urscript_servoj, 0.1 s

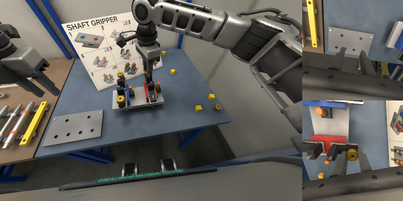R joints 88 16 -82 82 87 -97 135, 477 -29 134, 1 0 -100, 93 37 1, 26. L joints 101 72 -85 124 -78 101 -126, 345 284 187, 0 0 -100, 2 -100 0, 36. Torso joints 381. Base. Head -6 54. Camera 113 -7 424, 58 -6 -81, -10 -100 0
servoj([1.5398, 0.2717, -1.4333, 1.4343, 1.5173, -1.6909, 2.3514]) # right
rq_move(194) # right
servoj([1.7569, 1.2525, -1.4767, 2.1608, -1.3696, 1.7597, -2.1934]) # left
rq_move(172) # left
set_torso([0.381])
set_base([0.000, 0.000, 0.0000])
set_head([-0.0998, 0.9490])

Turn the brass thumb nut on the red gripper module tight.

servoj([1.5288, 0.2727, -1.4183, 1.4411, 1.5066, -1.6952, 2.6349]) # right
rq_move(255) # right
servoj([1.7569, 1.2534, -1.4765, 2.1614, -1.3693, 1.7598, -2.1937]) # left
set_base([0.000, 0.000, 0.0003])
set_head([-0.1002, 0.9462])
